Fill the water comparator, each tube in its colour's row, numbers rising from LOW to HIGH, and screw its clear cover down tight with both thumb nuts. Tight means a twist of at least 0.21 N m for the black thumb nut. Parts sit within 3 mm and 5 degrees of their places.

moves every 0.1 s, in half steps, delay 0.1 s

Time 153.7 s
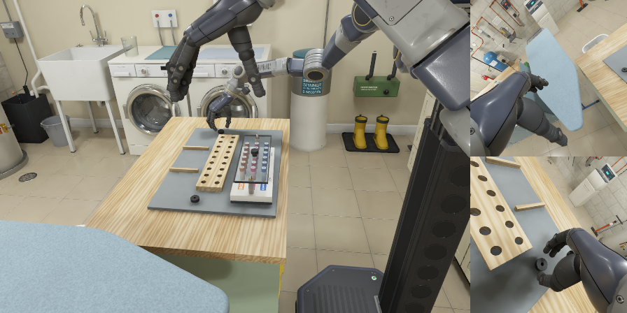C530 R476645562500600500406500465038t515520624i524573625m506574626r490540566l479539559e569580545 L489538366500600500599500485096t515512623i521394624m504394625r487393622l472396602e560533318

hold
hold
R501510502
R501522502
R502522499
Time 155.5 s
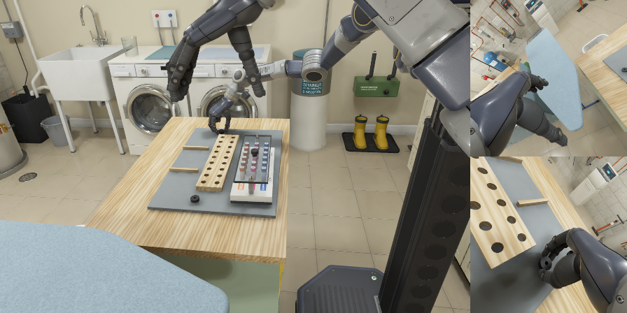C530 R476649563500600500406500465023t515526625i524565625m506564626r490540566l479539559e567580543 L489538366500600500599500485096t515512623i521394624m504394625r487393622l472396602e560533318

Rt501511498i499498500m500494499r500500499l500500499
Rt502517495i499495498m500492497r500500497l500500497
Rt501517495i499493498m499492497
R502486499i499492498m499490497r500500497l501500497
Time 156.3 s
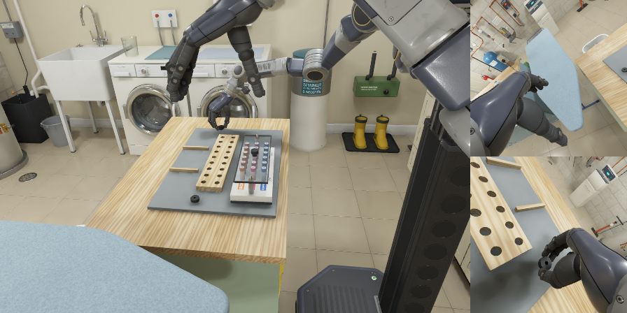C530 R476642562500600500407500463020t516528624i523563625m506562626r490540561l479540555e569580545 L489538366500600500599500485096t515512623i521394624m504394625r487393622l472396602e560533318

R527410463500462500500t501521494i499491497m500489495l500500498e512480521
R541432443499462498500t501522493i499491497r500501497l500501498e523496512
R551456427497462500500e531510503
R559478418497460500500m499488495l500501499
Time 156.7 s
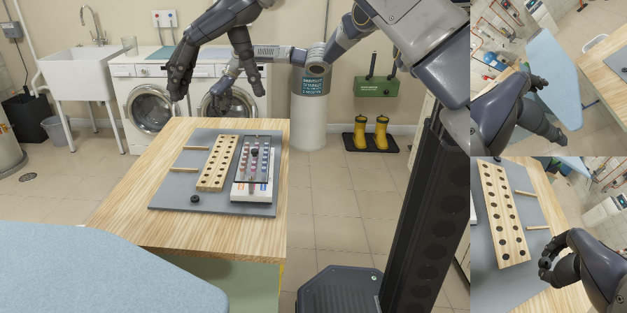C530 R481624555500600501420500439020t515528624i524563625m507562625r491540558l479540552e573576550 L489538366500600500599500485096t515512623i521394624m504394625r487393622l472396602e561533318

R561492414499460498500r499501499l500501499
R561500414500462500500
R560500412499462498500
R560500412499462498500r500502499e523520487
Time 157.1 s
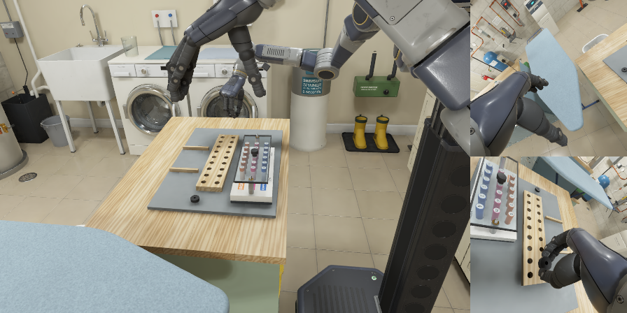C530 R494621537499600501441500419020t515528624i524563625m507562625r490542556l478541551e581581547 L489538366500600500599500485096t515512623i521394624m504394625r487393622l472396602e561533318

R561502414499462498500e523518487
R558504419497470500500e523522481
R550508431497484500500
R536512450
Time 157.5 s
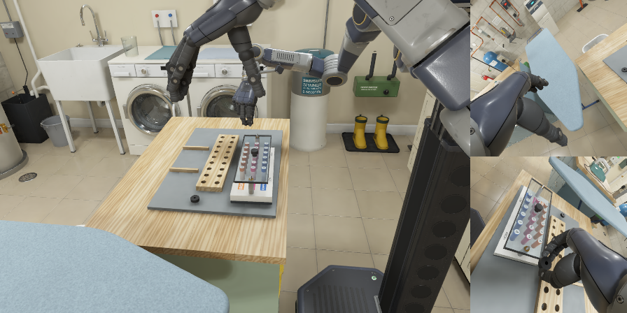C530 R506621519500600500464500407020t515528624i524563625m507562625r490543556l478542551e587586544 L489538366500600500599500485096t515512623i521394624m504394625r487393622l472396602e560533318

R523516468
R511514486500480500500
R505508496500440500500
R502502499499414498500
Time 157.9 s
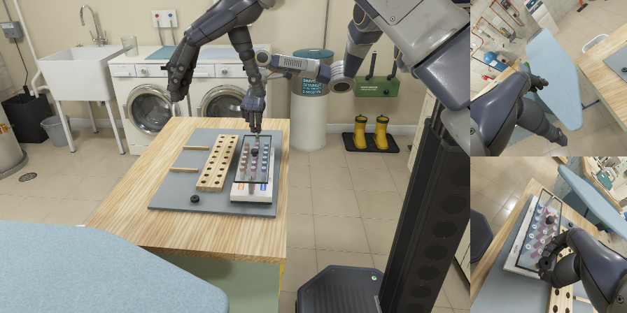C530 R512624511500600500472500404020t515528624i524563625m507562626r490543556l478542551e590590540 L490538366500600500599500485096t515512623i521394624m504394625r487393622l472396602e560533318

R500500500499406498500
R500498500500406500500e411446521
R502498499500406500500e411432521
R503498500500428500500e430434518
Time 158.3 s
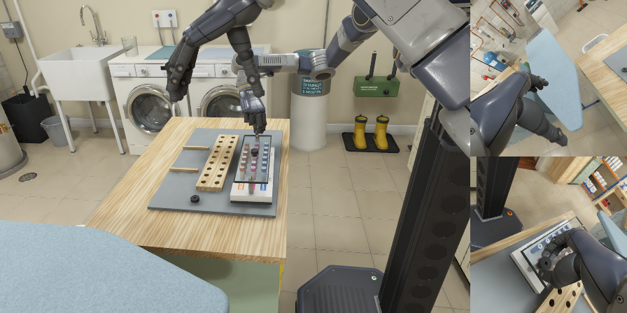C530 R512625511500600500539500408020t515528624i524563625m507562626r490543556l478542551e572579547 L489539366500600500599500485096t515512623i521394624m504394625r487393622l472396602e560533318

R503498500500466500500
hold
hold
hold
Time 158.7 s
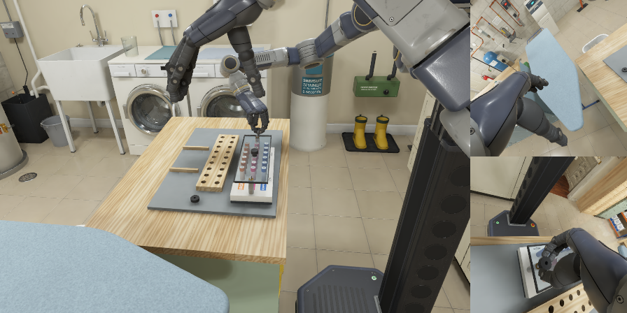C530 R512625510501600500567500426020t515528624i524563625m507562626r490543556l478542551e563571549 L489539366500600500599500485096t515512623i521394624m504394625r487393622l472396602e561533318

hold
R501500502
hold
R501500502
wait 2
R502502499
R502504499
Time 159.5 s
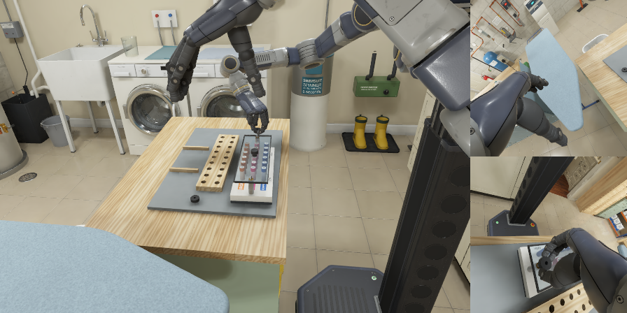C530 R512625511500600500567500426020t515528624i524563625m507562626r490543556l478542551e563571549 L489538366500600500599500485096t515512623i521394624m504394625r487393622l472396602e561533318

R502506499
R503510500
R503512500
R503512500
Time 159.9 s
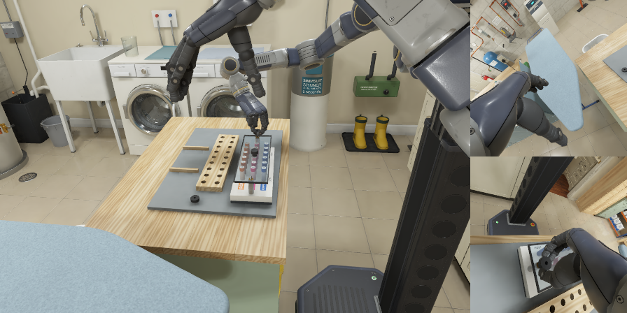C530 R512626510500600500567500426020t515528624i524563625m507562626r490543556l478542551e563571548 L489538366500600500599500485096t515512623i521394624m504394625r487393622l472396602e561533318

R503508500
hold
hold
R502502499500526500500
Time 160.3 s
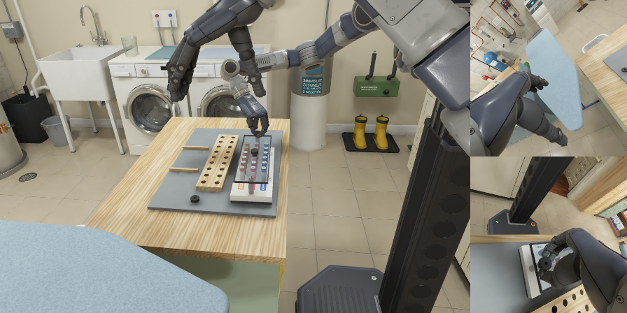C530 R512628511500600500567500426019t515528624i524563625m507562625r490543556l478542551e563572548 L490538366500600500599500485096t515512623i521394624m504394625r487393622l472396602e561533318

R502502499500556500500e548522508
R501502502498582501500
R501502502498602501500e597548498
R501502502501610502500
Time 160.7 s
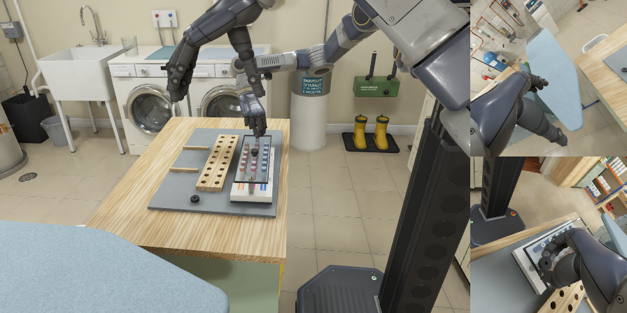C530 R512628511500600500526500403019t515528624i524563625m507562625r490543556l478542551e572576549 L489539366500600500599500485096t515512623i521394624m504394625r487393622l472396602e560533318

R501502502500612500500
R501504502500612500500
R503504503500610500500e594556426
R503504503500610500500
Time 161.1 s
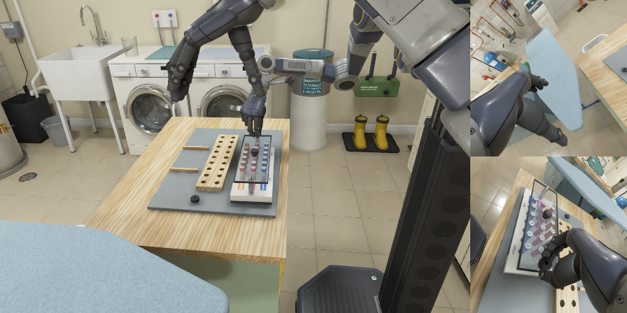C530 R512628511500600500446500416019t515528624i524563625m507562625r490543556l478542551e595589541 L490538366500600500599500485096t515512623i521394624m504394625r487393622l472396602e560533318

R504504502502610499500m499487494
R503504503502598499500
R501502504500584500500e529518440
R503502503500580500500e523494502
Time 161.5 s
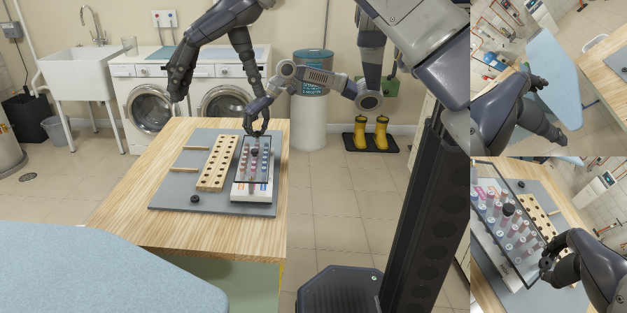C530 R512628511500600500403500476019t514528624i524563625m506562625r490543556l478542551e609600519 L489539366500600500599500485096t515512623i521394624m504394625r487393622l472396602e560533318

R504502505500582500500e509494511
R504502505500586500500e488504492
R504502502500590500500e468512480
R503502503502592499500e450520464
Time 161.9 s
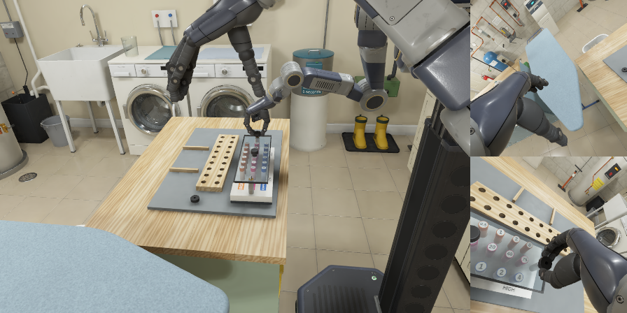C530 R512628511500600499407500538019t515528624i524563625m506562625r490543556l478542551e611600518 L489538366500600500599500485096t515512623i521394624m504394625r487393622l472396602e560533318

R503500503500588500500
R503500503501570502500
R504500502501554502500
R507502502502546499500e472496342
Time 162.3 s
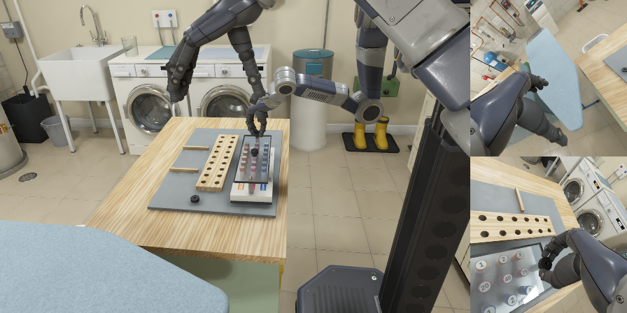C530 R511628511499600500443500582019t514528624i524562625m506562625r490543556l478542551e601605501 L489539366500600500599500485096t515512623i521394624m504394625r487393622l472396602e560533318

R507504502500544497500
R506502501500538497500
R504502502500522500500
hold
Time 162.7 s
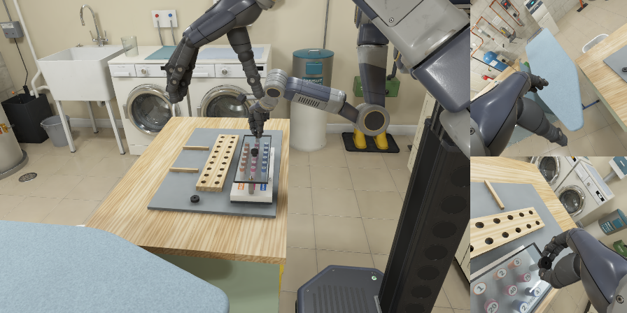C530 R512628511500600500469500595019t515528624i524563625m506562625r490543556l478542551e594603473 L489539366500600500599500485096t515512623i521394624m504394625r487393622l472396602e560533318

hold
hold
Rt501514496i499494498m499492496
R504502502500498500500t500503499i500499499m500498499e501496494
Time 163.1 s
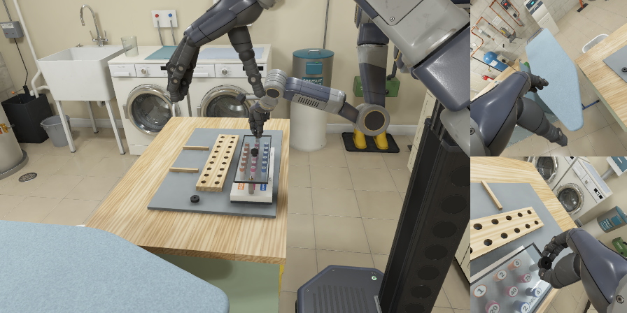C530 R512628511500600500470500595019t515528624i524563625m506562625r490543556l478542551e594602472 L489538366500600500599500485096t515512623i521394624m504394625r487393622l472396602e560533318

R504502502500496500500t500499500i500501500m500501500e502496490
R504502502500490500500t500498500i500502500m500502500e506500498
R504502502499474498500t500497500i500503500m500503500e522510534
R504500502499456498500t500495500i500505500m500507500r500499501l500500501e538516572
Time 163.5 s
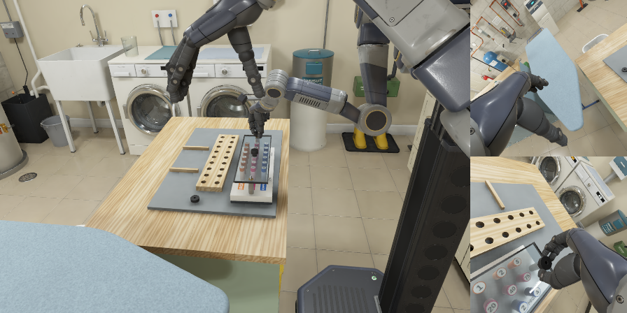C530 R512628511500600500464500593024t516526624i525565625m506564625r490543556l478542551e595602471 L489539366500600500599500485096t515512623i521394624m504394625r487393622l472396602e560533318

R501496502500448500500t500495500i499508500m500509500r500498504l500499504e540510555
R500494500498448501500i499506500m500506500r500499503l501497504e530498496
R503496500498450501500r500498506l501498505e521490459
R503498500501450502500r500499504l500500503
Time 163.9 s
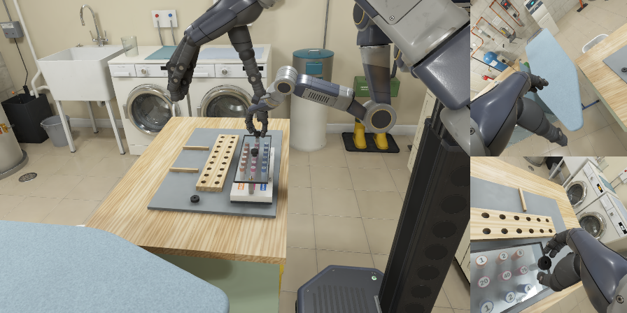C530 R512628511500600499432501573037t515521624i524573625m506573625r490542559l479539554e602603479 L490538366500600500599500485096t515512623i521394624m504394625r487393622l472396602e560533318

R501500502500436500500r500500504l500500503
R503500503500418500500r500500502
R502496506500404500500r500500502l500500502
R501496502500396500500r500500502
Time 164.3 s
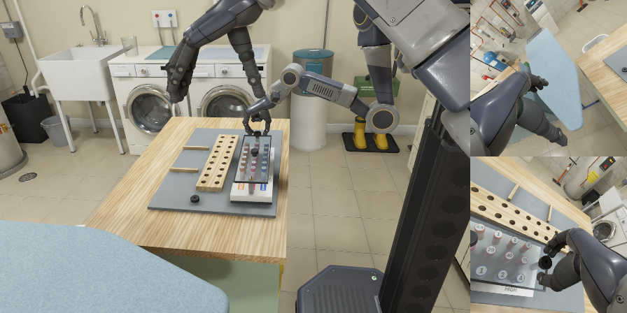C530 R512628511500600500404500528038t515520624i524573625m506573625r490541564l478539558e605603477 L489539366500600500599500485096t515512623i521394624m504394625r487393622l472396602e560533318

R500498500498392501500r500500502
R500498500498390501500l501500501
R503500500500388500500e461496635
R504502502499388498500
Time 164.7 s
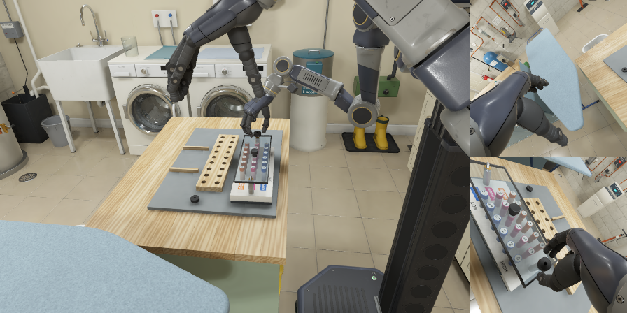C530 R511627511499600501414500449038t515520624i524573625m506573625r490541566l479539559e598605496 L489539366500600500599500485096t515512623i521394624m504394625r487393622l472396602e560533318

R507502505499390498500
R504502502499390498500
R504502502500390497500
R503502500499390498500e418440583
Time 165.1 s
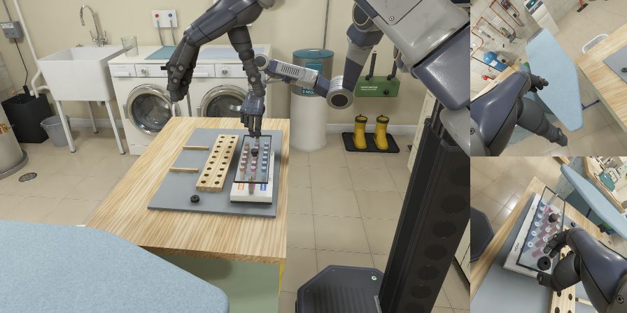C530 R511627511500600500481500402038t515520624i524573625m506573625r490541566l479539560e587599524 L489538366500600500599500485096t515512623i521394624m504394625r487393622l472396602e560533318

R502502499500390500500e418422583
R503502500500390500500e414402581
R505502503499412498500e426412555
R504500505499458498500
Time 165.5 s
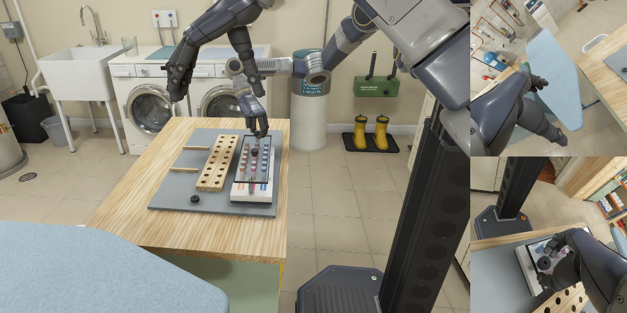C530 R511628511500600500559500419038t515520624i524573625m506573625r490541566l479539560e568582542 L489538366500600500599500485096t515512623i521394624m504394625r487393622l472396602e560533318

R503500500500490500500
R503500500
hold
Rt500505500i500496500m500496500
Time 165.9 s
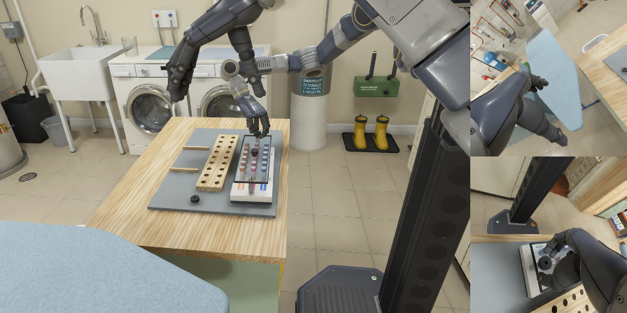C530 R512628511500600500567500426038t515520624i524573625m506573625r490541566l479539560e564577544 L490538366500600500599500485096t515512623i521394624m504394625r487393622l472396602e561533318

hold
Rm500496500
R503498500t499504500i500497500m500496500
Rt499504500i500497500m500496500
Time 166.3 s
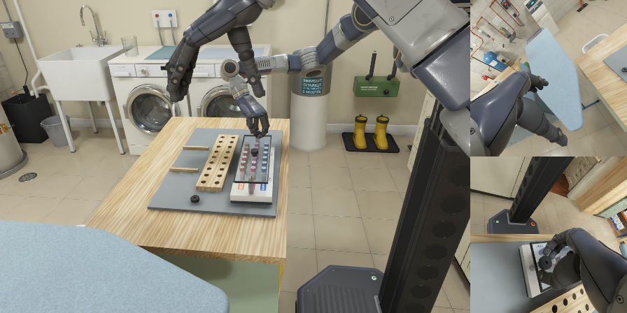C530 R511628511500600500567500426029t516525624i524569625m506568625r490541566l479539560e564577544 L489539366500600500599500485096t515512623i521394624m504394625r487393622l472396602e561533318

Rt500504500i500497500m500496500
Rt500499500i500497500m500496500
Ri500497500m500501500
Rt500501500i500501501m500499500
Rt501509498i500498499m500496498r500500499l500500499
Rt501516496i499495498m500493497r500500497l500500497
Rt501516496i499494498m500493497
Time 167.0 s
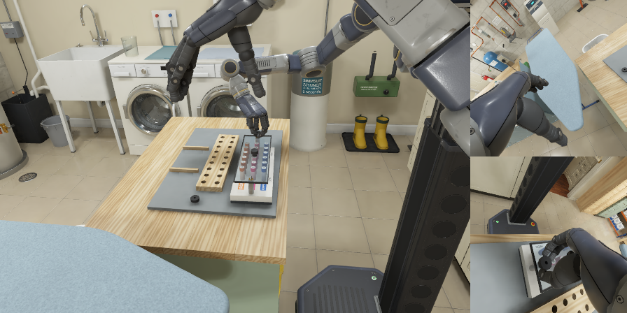C530 R511628511500600500567500426022t515528624i524566625m506564625r490541566l479539559e564577544 L489538366500600500599500485096t515512623i521394624m504394625r487393622l472396602e561533318

R503500500500512500500m499493498r500500497l501500497e506494511
R503500500500536500500t502515496i499494499m499492498r500500497e526496520
R503500500500564500500l501501498
R503500500498590501500t502516495i499493498m500492497r500500497l500500498e582540500
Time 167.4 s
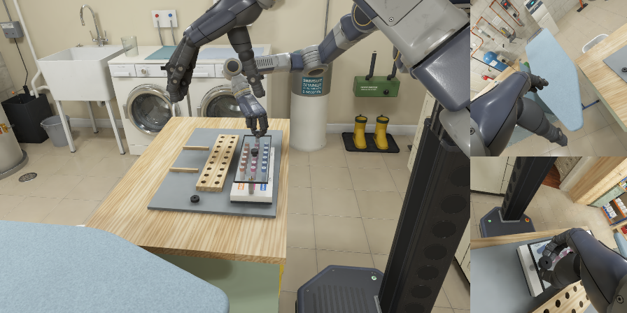C530 R511628511500600500552500414021t515529624i523565625m506564625r490541562l479539556e566576546 L489539366500600500599500485096t515512623i521394624m504394625r487393622l472396602e560533318

R504500499498606501500t502519494i499492498m500491496l500500498
R504500499500610500500t502520493i499492497m500490496r500500497l500500498
R504500499500610500500l500501498
R504502499500608500500r499501498e592558423
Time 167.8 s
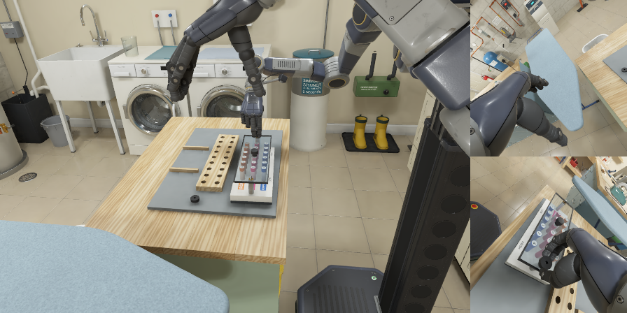C530 R512628511500600500475500403020t514529624i523565625m506564625r491540559l479540553e587587543 L490538366500600500599500485096t515512623i521394624m504394625r487393622l472396602e560533318

R504502499502604499500
R503502497502596499500i499492498r500501499l500501499
R503502497500590500500e537546369
R502500499500578500500r500501499e529524409
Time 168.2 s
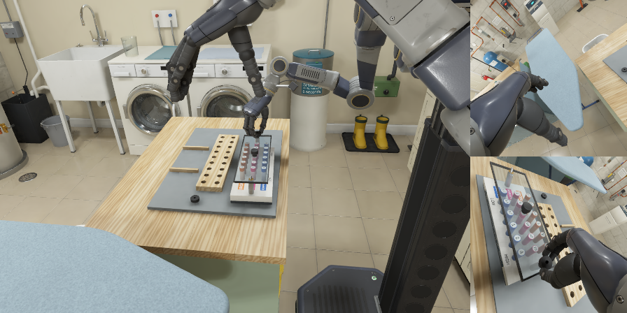C530 R512628511500600499415500447020t514529624i524565624m506564625r490541557l478541552e604599522 L490538366500600500599500485096t515512623i521394624m504394625r487393622l472396602e560533318

R500498500502566499500e535494502
R502500499502560499500e536478556
R504502499502564499500e520482543
R503502500502578499500e499498506
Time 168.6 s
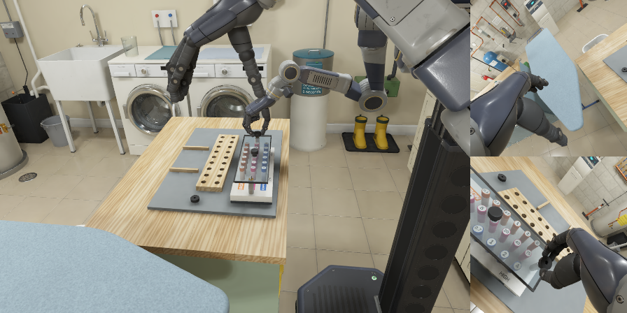C530 R512628511500600500400500496020t514529624i524564625m506563625r490542556l478541551e611600517 L490538366500600500599500485096t515512623i521394624m504394625r487393622l472396602e560533318

R502500499500588500500e480510485
R502500499500594500500e460516473
R500498500501596502500t504521494r500501499e442524444
R500498500501582502500e447526406
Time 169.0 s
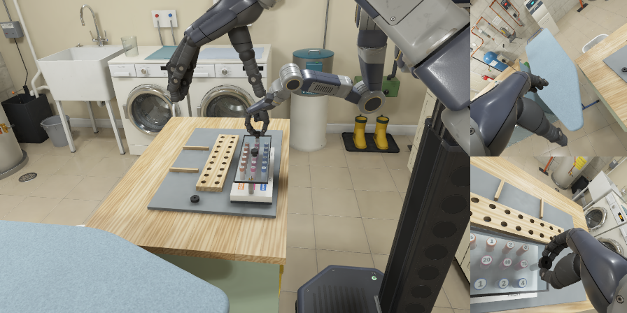C530 R512628511500600500419500559020t514528624i524564625m506563625r490542556l478541551e608601516 L490538366500600500599500485096t515512623i521394624m504394625r487393622l472396602e560533318

R500498500500558500500
R504502499500542497500i499495498m500492496e479504329
R506502501502538499500t506524492e476488344
R504502499502538499500
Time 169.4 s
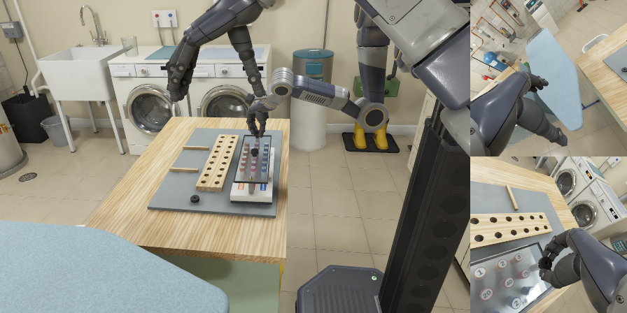C530 R512628511499600500452500587020t514529624i524564624m506563625r490543556l478541551e600605488 L489538366500600500599500485096t515512623i521394624m504394625r487393622l472396602e560533318

R501502502502534499500t504521493i499493498m499490496
R501502502500522500500
hold
hold
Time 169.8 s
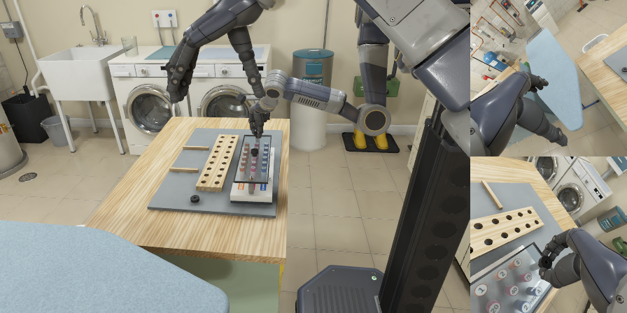C530 R512628511499600500471500596020t515529624i524565625m505563625r490543556l478541551e594602471 L489539366500600500599500485096t515512623i521394624m504394625r487393622l472396602e560533318

R501500502
Rt502516495i499494499m500492497
Rt501506499i500498500m500497499
R501502502500496497500t500499500i500501500m500501500
R501502502500494497500t500498500i500502500m500502500
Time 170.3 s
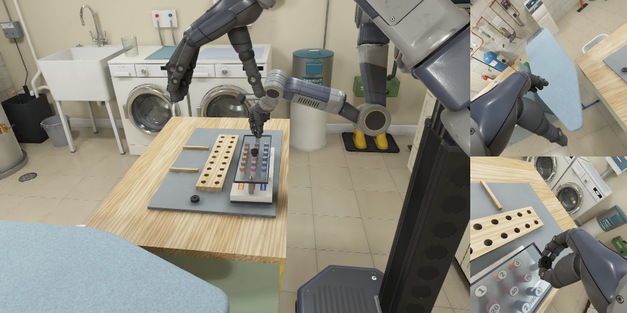C530 R512628511499600500471500596021t515528624i524565625m505564625r490543556l478541551e594602470 L489538366500600500599500485096t515512623i521394624m504394625r487393622l472396602e560533318

R501502502500492500500t500498500i500503500m500503500
R504502502500474500500t500497500i500504500m500504500
R506500501499456498500t500494500i500505500m500507500r500499502l500498502
R504498502499454498500m501506500r500498506l500498505e535514577
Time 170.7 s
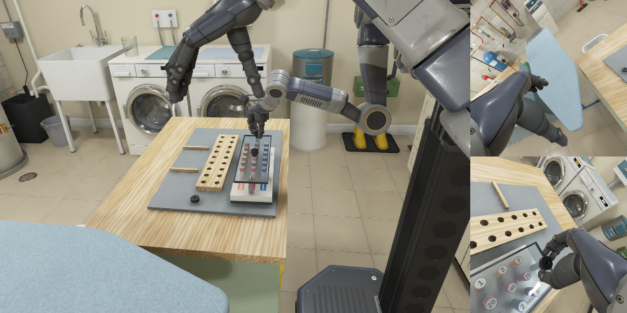C530 R512628511500600501457499590029t515525624i524569625m505568625r490543556l478541551e596603475 L489539366500600500599500485096t515512623i521394624m504394625r487393622l472396602e560533318

R501496502498458501500t500497500r500499504l501498505e527502527
R500496500498460501500r500499503l500500502e522492469
R502498499500460500500r500500502l500500502
R504498502500462500500
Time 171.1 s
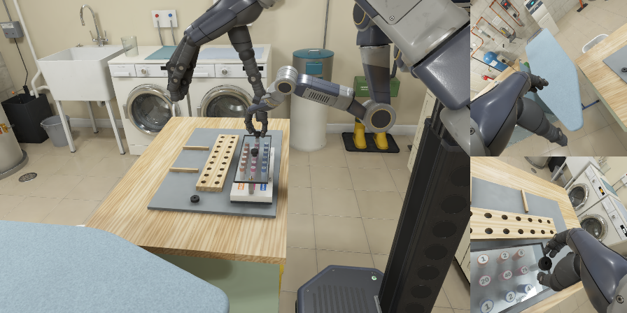C530 R512628511500600500431500572037t515521624i524572625m506573625r490541561l478539556e603604481 L489538366500600500599500485096t515512623i521394624m504394625r487393622l472396602e560533318

R504500502500452500500i500501500r500500502
R503500503500430500500r500500502l501500502
R503498503500412500500r500500502
R503498503500400500500r500500502
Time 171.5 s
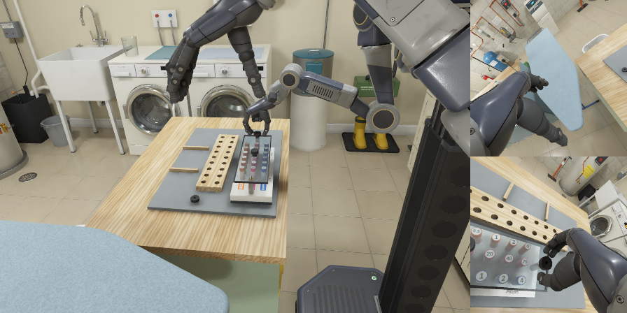C530 R512628511501600500406501535037t515521624i524573625m506573625r490541564l479539558e605603478 L489539366500600500599500485096t515512623i521394624m504394625r487393622l472396602e560533318

R501498502498392501500l500500501
R501498502498390501500r500499501
R501498502500390500500e462502627
R503500500500388500500
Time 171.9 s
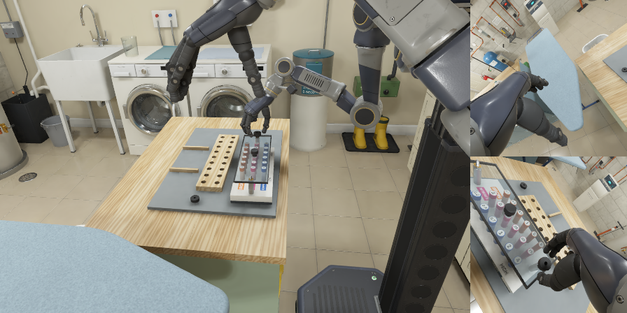C530 R511627511499600501410500456037t515521624i524573625m506573625r490540566l479539559e599605493 L489539366500600500599500485096t515512623i521394624m504394625r487393622l472396602e560533318

R508502504499388498500
R505502503499390498500
R504504502499390498500
R503504500500390497500
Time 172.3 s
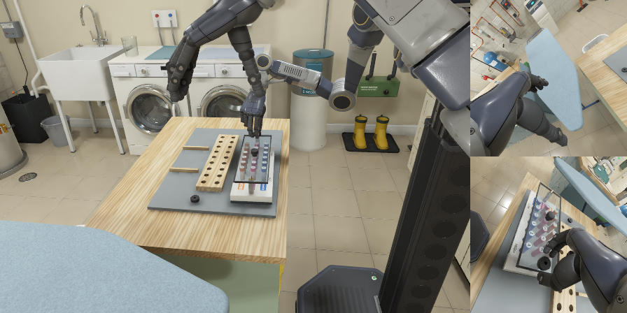C530 R511627511499600500472500404037t515521624i524573625m506573625r490540566l479539559e588600521 L489538366500600500599500485096t515512623i521394624m504394625r487393622l472396602e560533318

R503502500499390498500e417430585
R503500500500390500500e416408587
R503502503500400500500e418402570
R503502503499438498500
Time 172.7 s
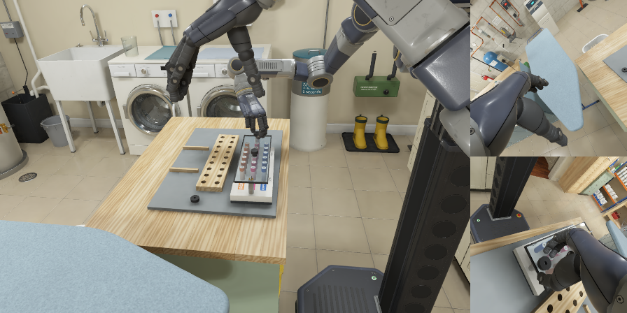C530 R511628511500600500553500415037t515521624i524573625m506573625r490540566l479539559e571585540 L489538366500600500599500485096t515512623i521394624m504394625r487393622l472396602e560533318

R504500502e480478511
hold
hold
hold
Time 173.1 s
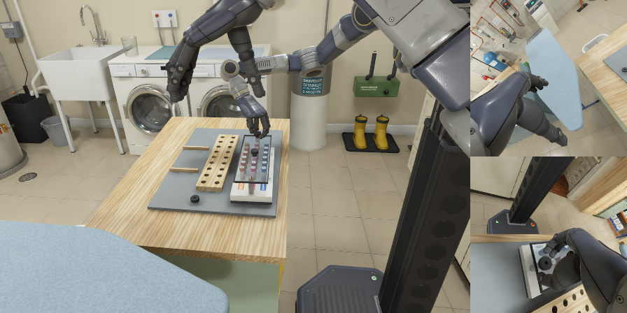C530 R512628511501600500567499426037t515521624i524573625m506573625r490540566l479539559e564577544 L489538366500600500599500485096t515512623i521394624m504394625r487393622l472396602e561533318

R501500502
Rt500505500i500496500m500495500
hold
Rt500505500m500495500
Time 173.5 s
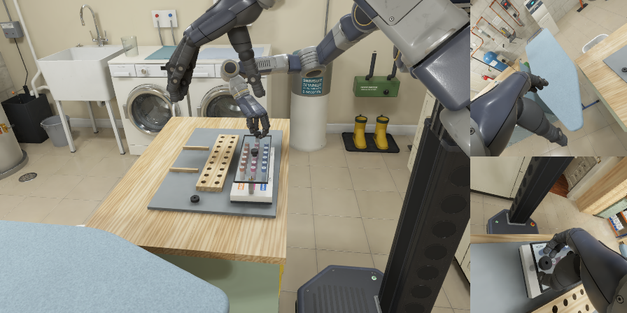C530 R512628511501600500567499426032t515523624i524571625m506570625r490540566l479539559e564577544 L489538366500600500599500485096t515512623i521394624m504394625r487393622l472396602e560533318

Rt500505500i500496500m500495500
Rt500504500m500495500
Rt500499500i500496500m500495500
Rt500499500i500496501m500500499
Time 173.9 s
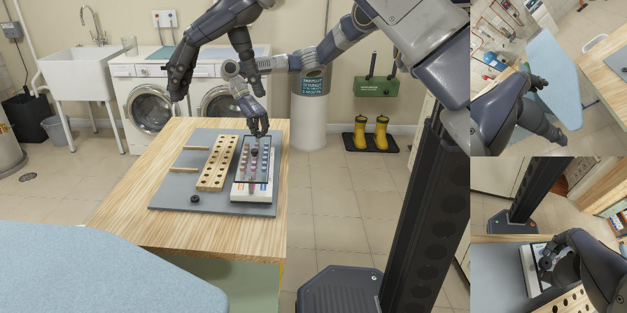C530 R512628511501600500567499426024t515526625i524566625m506565626r490540566l479539559e564577544 L489538366500600500599500485096t515512623i521394624m504394625r487393622l472396602e561533318

Rm500501500
Rt500503500i499500500m500498500
Rt501511497i499497498m500494498r500500499l500500499
Rt501517495i499493497m500491497r500500497l501500497
hold
R503498500501514502500r500500497l501501497e508496509
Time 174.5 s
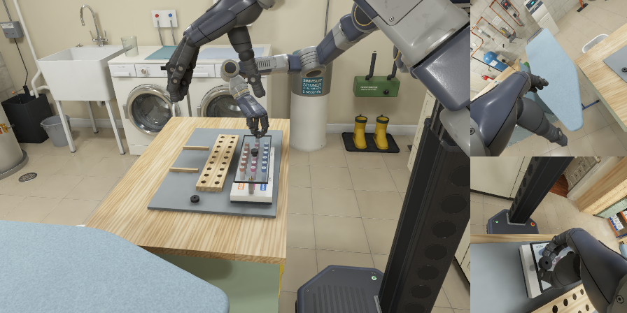C530 R512628511501600500567499426021t515528624i524565625m507564625r490540564l479539557e564577544 L489539366500600500599500485096t515512623i521394624m504394625r487393622l472396602e560533318

R503498500501540502500i499493498r500500497e530500517
R503498500500568500500t502514496l500500498
R504500502500592500500r500500497l500500498
R504500502500604500500e599552482
